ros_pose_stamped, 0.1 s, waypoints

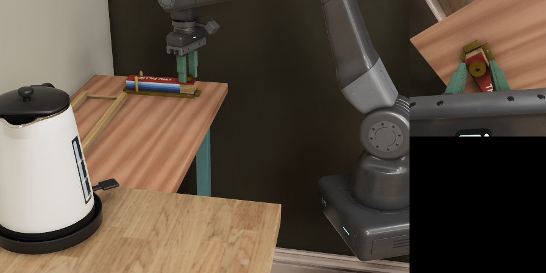R 445 -377 53, -1 1 -100, 73 68 0, 37. Camera 743 1129 620, -20 -88 -44, -97 23 -2
pose: {position: {x: 0.4449, y: -0.3773, z: 0.0531}, orientation: {x: -0.398, y: -0.917, z: -0.001, w: 0.005}}
gripper: {position: 0.0367}

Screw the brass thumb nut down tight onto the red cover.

pose: {position: {x: 0.4446, y: -0.3776, z: 0.0535}, orientation: {x: -0.403, y: -0.915, z: -0.001, w: 0.005}}
gripper: {position: 0.0187}
